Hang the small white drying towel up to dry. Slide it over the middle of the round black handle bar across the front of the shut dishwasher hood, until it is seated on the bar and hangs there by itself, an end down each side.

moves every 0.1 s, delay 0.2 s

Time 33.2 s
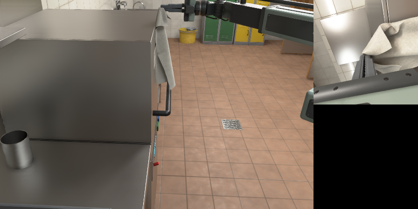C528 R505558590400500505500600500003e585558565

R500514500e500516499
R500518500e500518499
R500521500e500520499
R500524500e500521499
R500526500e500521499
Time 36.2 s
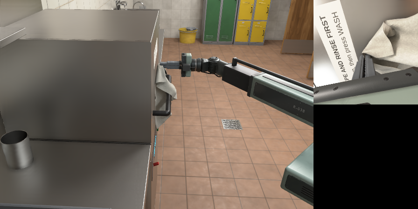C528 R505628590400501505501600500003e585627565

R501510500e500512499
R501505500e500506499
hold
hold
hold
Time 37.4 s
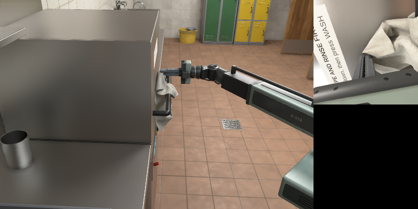C528 R505637590400503505503600500003e585635565

R500531500499500487500
R500531499499500487500
R500526499500500489500
R500519500500500492500
R500510500500500495500
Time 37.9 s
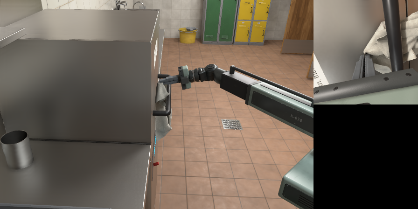C528 R505652590403525505525597499003e583635565

R500504500
hold
hold
hold
hold
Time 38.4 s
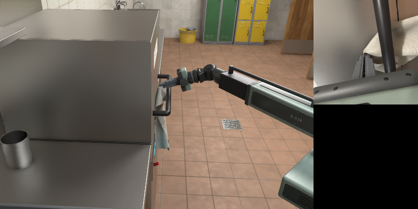C528 R505656590405531505531595499003e582635565

hold
R500500500
hold
hold
hold
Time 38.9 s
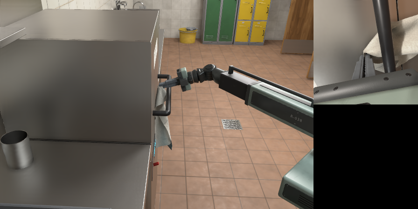C528 R505656590405531505531595499003e582635565

hold
hold
hold
hold
hold
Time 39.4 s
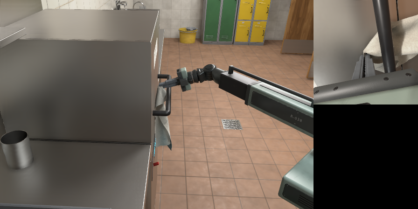C528 R505656590405531505531595499003e582635565

hold
hold
hold
hold
R501491500500500504500
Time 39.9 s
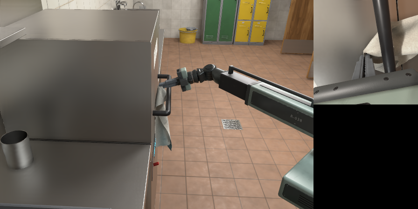C528 R505656590405531505531595499003e582635565

R502481500500500509500
R505470500500500513500
R509462500501500517500
R520461499501500517500
R531466498500500515500
R541482498500500508500
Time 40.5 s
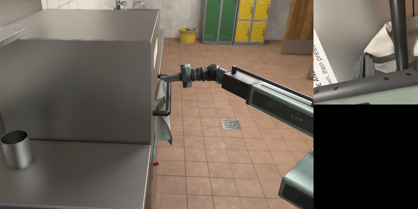C528 R507644590401513505513599499003e586635564

R546499498500499500500
R546513498500499494500
R543524497500500490500
R539532497499500486500
R536538498499500484500
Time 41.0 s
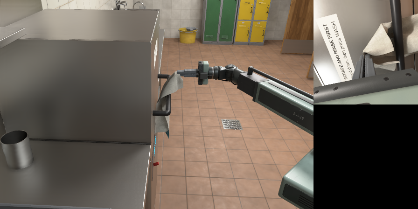C528 R529639589400505505505600500003e606635562

R529541499499500482500
R522542499499500482500
R514541500499500481500
R506540500499500481500
R500539500499500481500
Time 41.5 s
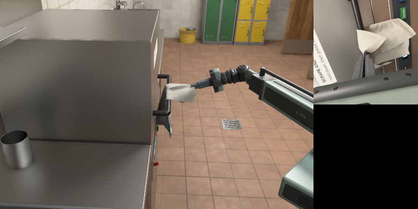C528 R547658588406534505534594498003e618635560

R496538501499500481500
R492535501499500481500
R489533500499500481500
R486531500499500482500
R484529501499500482500
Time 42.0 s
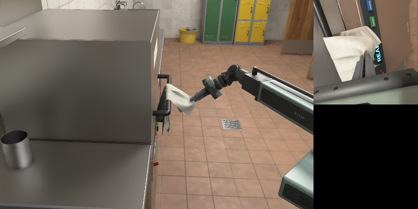C528 R547678588424565504565576497003e607635562

R483526501499500481500
R483522501499500482500
R485517501500500486500
R489511500500500490500
R495505500500500494500
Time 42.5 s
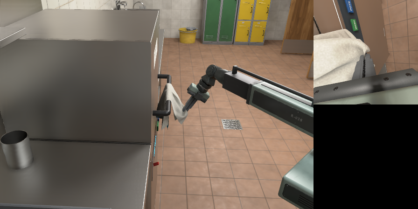C528 R538693588450587502587550495003e584635565

hold
R500500500
hold
hold
hold
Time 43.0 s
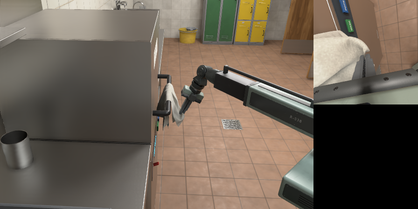C528 R535696589459591502591541495003e576635566

hold
hold
hold
hold
hold
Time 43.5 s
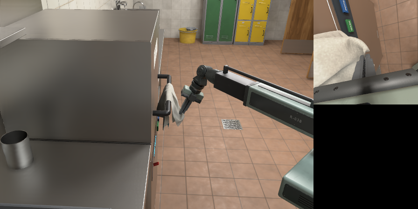C528 R535696589459591502591541495003e576635566

R500500500500500500540
R500500500500500500540
R500500500500500500540
R500500500500500500540
R500500500500500500540
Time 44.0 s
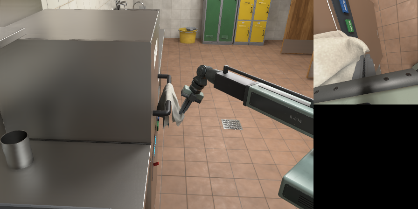C528 R535696589459591502591541495003e576635566

R500500500500500500517
hold
hold
hold
hold
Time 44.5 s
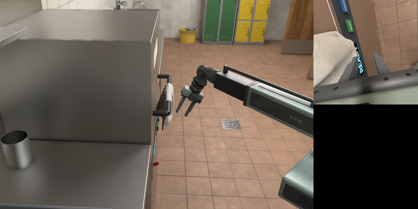C528 R535696589459591502591541495043e575635566

hold
hold
hold
hold
hold
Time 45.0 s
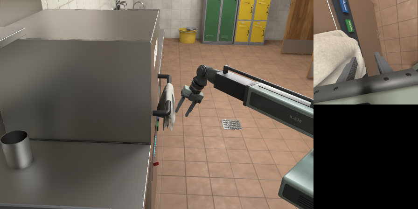C528 R535696589459591502591541495049e575635566

hold
R503499500
R510498499500500502500
R519496499500500504500
R528493498500500506500
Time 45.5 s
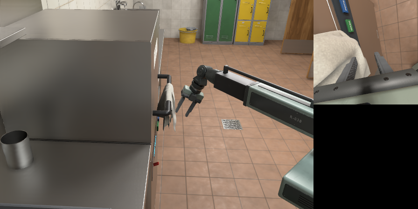C528 R535696589459591502591541495049e576635566

R534492498500500508500
R536491498500500508500
R536490498500500507500
R536490498500500507500
R533490498500500507500
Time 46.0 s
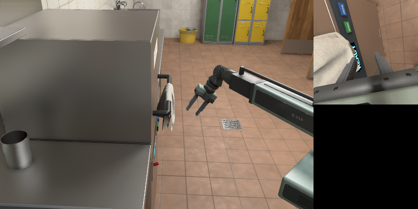C528 R551693588448586503585552495049e597635563

R526493499500500506500
R517495499500500504500
R508498499
R502500500
hold
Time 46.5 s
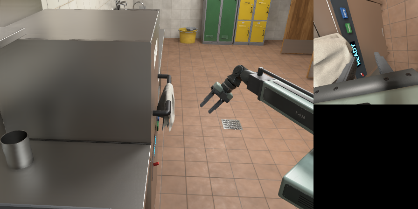C528 R567688587438579503579562495049e616635561

hold
hold
hold
hold
hold
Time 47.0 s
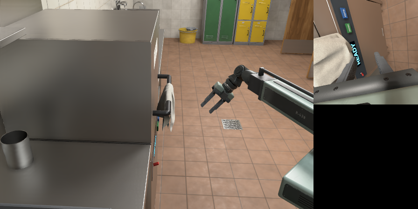C528 R567688587439579503579562495049e616635561

hold
hold
hold
hold
hold
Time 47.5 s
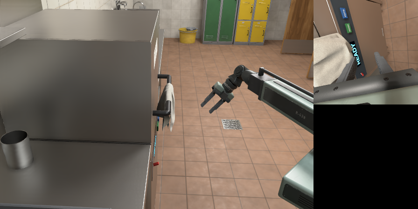C528 R567688587439579503579562495049e616635561

done
